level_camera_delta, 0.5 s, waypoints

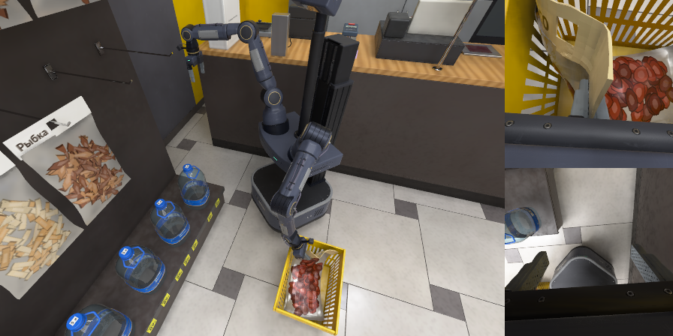R -333 601 1330, 0 100 0, 32 0 95, 110. L 282 1308 538, 52 83 -22, -34 -4 -94, 2. Camera 1492, -2 72 69, 100 2 0

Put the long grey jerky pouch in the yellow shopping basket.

R500500500500499500500 L470400510500499500568
